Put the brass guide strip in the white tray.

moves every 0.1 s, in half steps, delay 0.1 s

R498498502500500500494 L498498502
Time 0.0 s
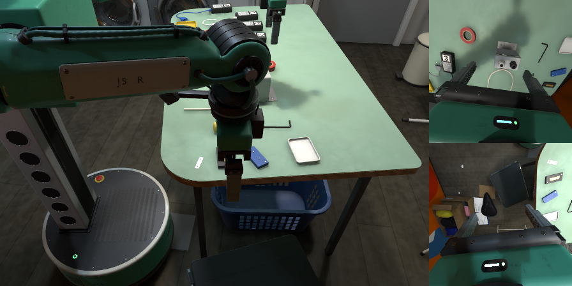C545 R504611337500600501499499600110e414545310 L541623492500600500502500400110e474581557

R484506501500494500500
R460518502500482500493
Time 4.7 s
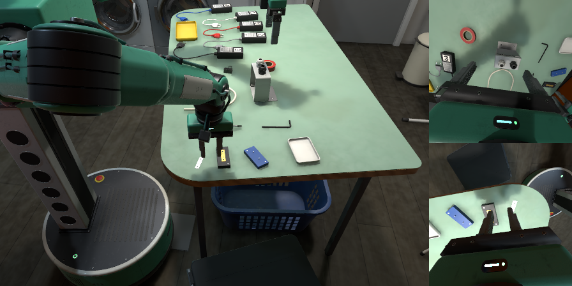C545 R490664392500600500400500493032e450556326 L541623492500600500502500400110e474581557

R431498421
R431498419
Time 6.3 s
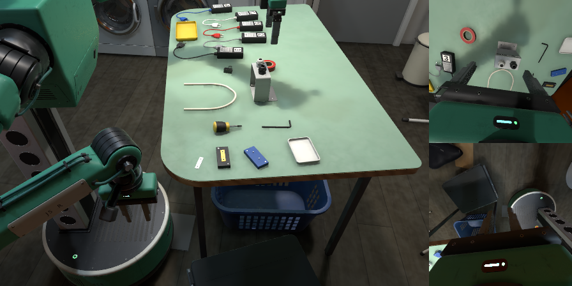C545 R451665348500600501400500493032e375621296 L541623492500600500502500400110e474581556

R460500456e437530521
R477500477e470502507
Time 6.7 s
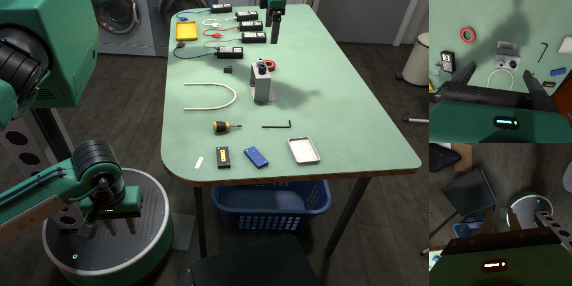C545 R445666341500600500400500493032e363629301 L541623492500600500502500400110e474581556

hold
hold
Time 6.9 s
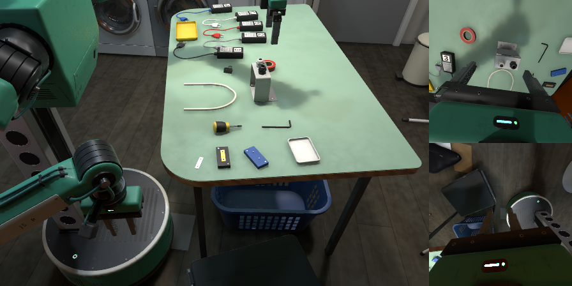C545 R445666340500600500400500493032e363628301 L542623492500600500502500400110e474581556

hold
R496496504
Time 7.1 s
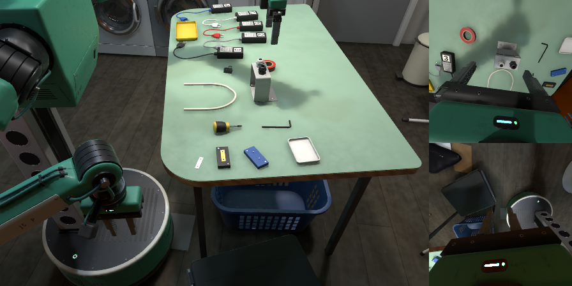C545 R445666340500600500400500493032e363628301 L541623492500600500502500400110e474581556

hold
R498498502
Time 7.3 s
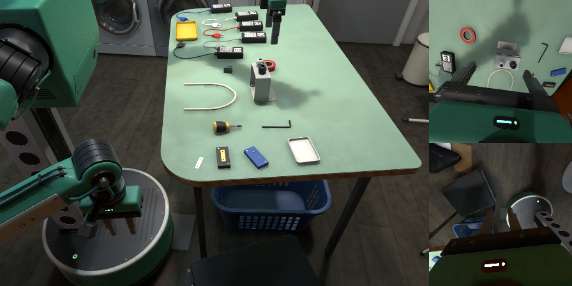C545 R445665341500600500400500493032e363628301 L541623492500600500502500400110e474581556

hold
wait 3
R500500504
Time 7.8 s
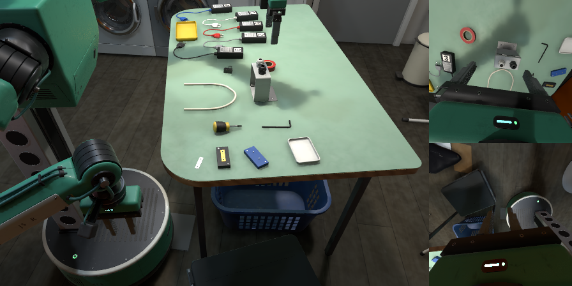C545 R445666341500600500400500493032e363628301 L541623492500600500502500400110e474581556

R502502506502502500500
R504502508504502500500e508510500
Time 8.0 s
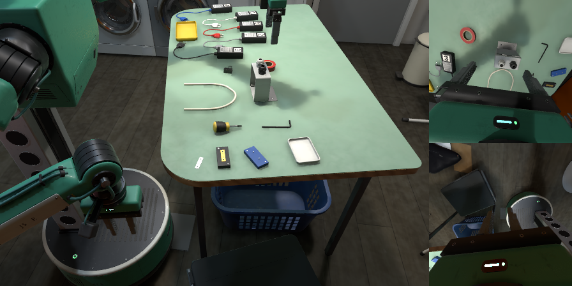C545 R445666341500600501400500494032e363628301 L541623492500600500502500400110e474581556

R506502510504502498500e512516505
R507506512504504498500e516516505
